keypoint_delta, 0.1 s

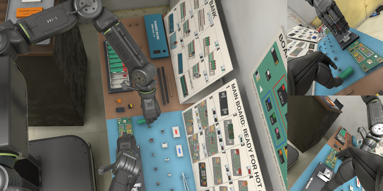R -57 1205 311, 0 100 0, -7 0 100, 81, tips 13 -10 103, 18 89 104, 3 90 105, -11 90 102, -24 88 86. L 28 1247 454, 1 100 0, -24 0 97, 16, tips 13 -19 104, 13 -59 105, 6 -36 62, -8 -34 55, -18 -33 50. Base. Camera 2140, 1 92 40, 100 -1 0

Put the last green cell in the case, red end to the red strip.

R500500500500500500500500500i500500500 L496507499501499495499499504t500499500i500500500m500500500r500500499l500499500 B500500500
